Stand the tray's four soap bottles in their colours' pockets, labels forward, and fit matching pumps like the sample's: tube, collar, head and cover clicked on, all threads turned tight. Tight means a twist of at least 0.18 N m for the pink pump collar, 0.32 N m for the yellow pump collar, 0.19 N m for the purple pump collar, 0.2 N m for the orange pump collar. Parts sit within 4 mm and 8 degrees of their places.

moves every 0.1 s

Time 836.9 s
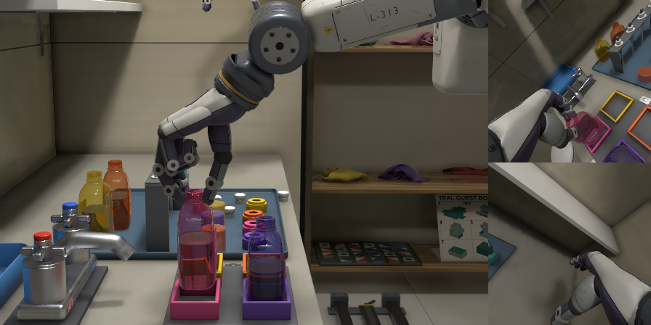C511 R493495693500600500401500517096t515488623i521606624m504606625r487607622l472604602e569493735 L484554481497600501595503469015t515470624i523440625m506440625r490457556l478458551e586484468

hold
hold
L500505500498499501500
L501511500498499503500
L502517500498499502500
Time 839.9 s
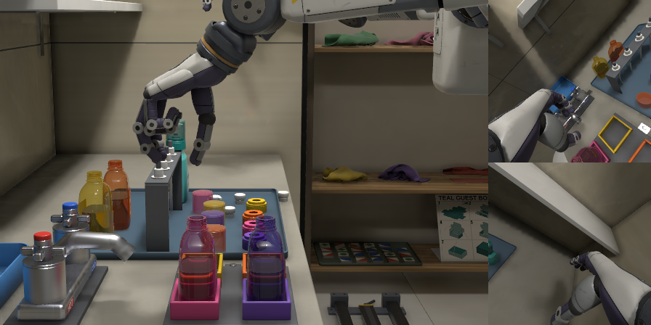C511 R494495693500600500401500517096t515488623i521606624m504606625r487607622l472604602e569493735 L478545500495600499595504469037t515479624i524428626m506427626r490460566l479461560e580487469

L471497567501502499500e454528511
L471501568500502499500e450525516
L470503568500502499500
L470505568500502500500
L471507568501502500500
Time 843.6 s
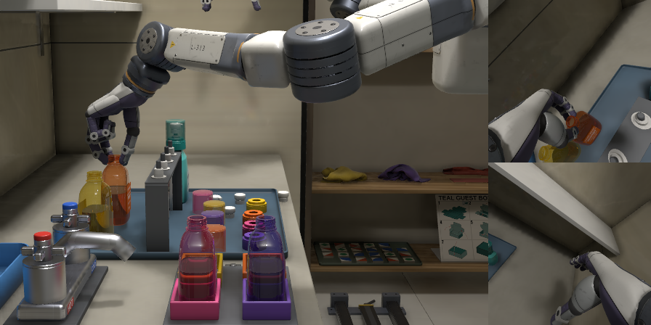C511 R493495693500600500401500517096t515488623i521606624m504606625r487607622l472604602e569493735 L444560579497600501592503462016t515470624i524439625m506439625r491460559l479460554e526514510

L508444493500501500500t503475491i497512496m499512495r499499498l500499498
L512437489t503474490i497513495m499513494
L518438481500502500500l500499499
L525443474r500499499l500499499
L532453465500502499500
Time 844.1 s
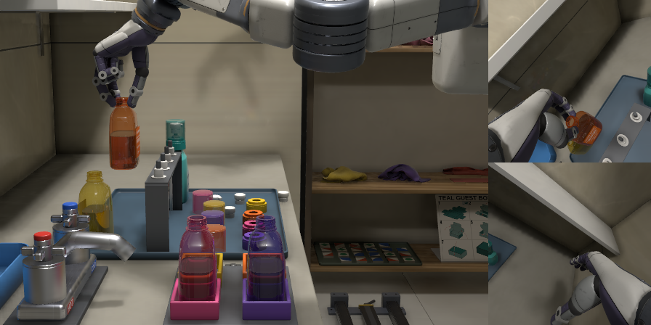C511 R493495693500600500401500517096t515488623i521606624m504606625r487607622l472604602e569493735 L450533572497600501592503460015t515469624i523439625m505439625r490459557l478459552e529503502

L538465458500502499500e533483460
L543479452500502499500r500498499e542485456
L545491450500502500500e550486455
L545502450500502499500
L545510449500502499500
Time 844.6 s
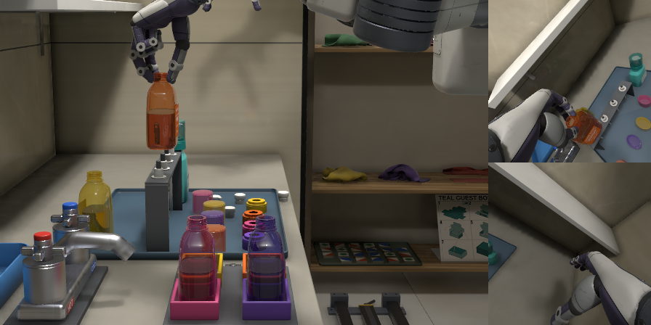C511 R494495693500600500401500517096t515488623i521606624m504606625r487607622l472604602e569493735 L470523551497600501590503457015t515469624i523439625m505439625r490457556l478458551e549497482

L544516450500502499500
L544520450500502500500
L543523451500502500500
L542526452500502500500
L540529454
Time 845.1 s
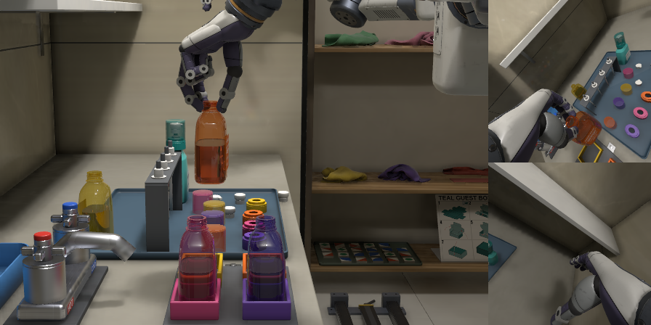C511 R494495693500600500401500517096t515488623i521606624m504606625r487607622l472604602e569493735 L488532530497600501589503455015t515469624i523439625m505439625r490457556l478458551e580488469

L540532454500502499500
L536534458
L531535464
L522534474
L512529486
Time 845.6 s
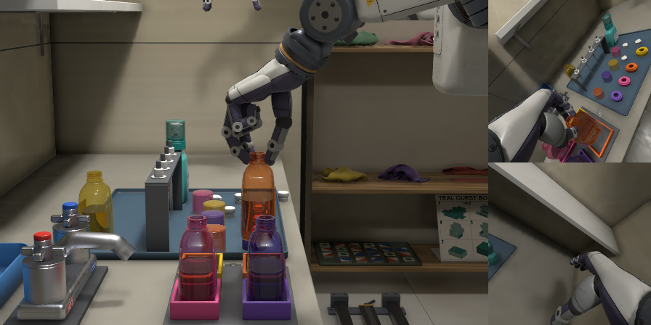C511 R494495693500600500401500517096t515488623i521606624m504606625r487607622l472604602e569493735 L506549509498600501588503453015t515469624i523439625m505439625r490457556l478458551e601477469

L504520495
hold
L500502500
hold
hold
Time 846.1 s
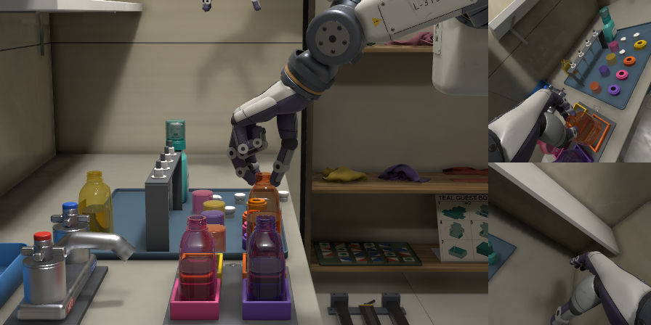C511 R493495693500600500401500517096t515488623i521606624m504606625r487607622l472604602e569493735 L507554508498600501588502453015t515469624i523439625m505439625r490457556l478458551e600477469

hold
hold
L500503502501496500500
L500508503502492500500
L501515502502493500500
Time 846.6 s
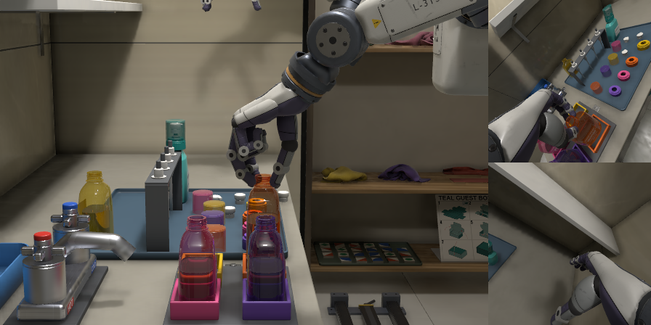C511 R493495693500600500401500517096t515488623i521606624m504606625r487607622l472604602e569493735 L507555508498600502590503457015t515469624i523439625m505439625r490457556l478458551e600477469

L500518501
L500519500
L500515500
L500509500
L501503500
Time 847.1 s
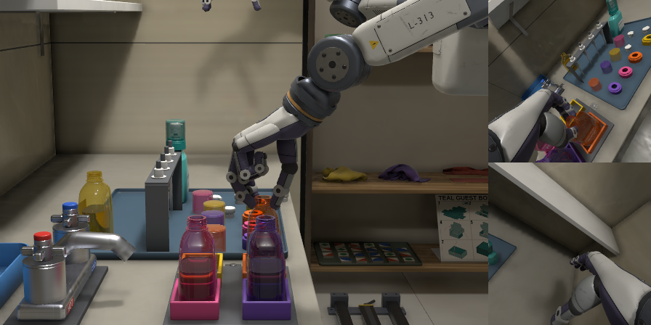C511 R493495693500600500401500517096t515488623i521606624m504606625r487607622l472604602e569493735 L507563508498600503592503460015t514469624i523439625m505439625r490457556l478458551e597478469

hold
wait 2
L500501500t501487496i499507497m500506497
Lt500499500i500501500m500501500
Lt500502500i500498500m500498500
Lt500504500i500496500m500496500
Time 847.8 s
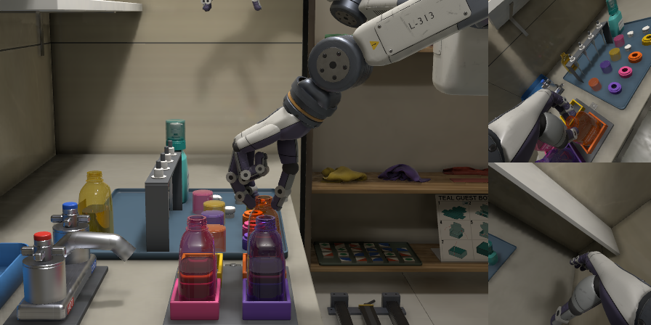C511 R494495693500600500401500517096t515488623i521606624m504606625r487607622l472604602e569493735 L507563508498600503591503460020t514472624i523437625m505437625r490457556l478458551e597478469

Li500496500m500496500
hold
Li500498500m500498500r500501502l500501501
Lt501501500i500498500m500498500r500502506l500501503
L500495500t501505500i500494500m501494500r500501504l501503504
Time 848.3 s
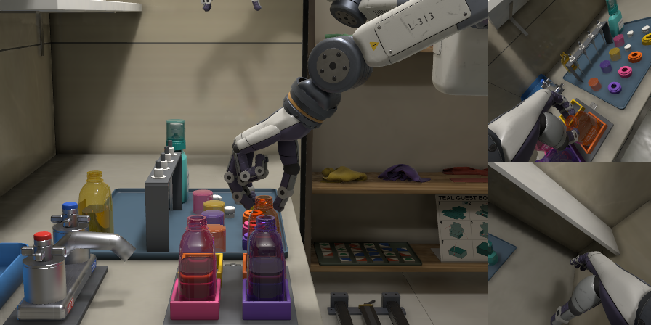C511 R494495693500600500401500517096t515488623i521606624m504606625r487607622l472604602e569493735 L507563508498600503591503460027t515474624i523433625m505433625r490459560l478459553e597478469

L500487500m501494500r500503504l501501505
L499477500i500496500r500502504
L497468502500499500500l500500503e509499501
L487465509500498500500
L475467518500497500500r500500502l500500502
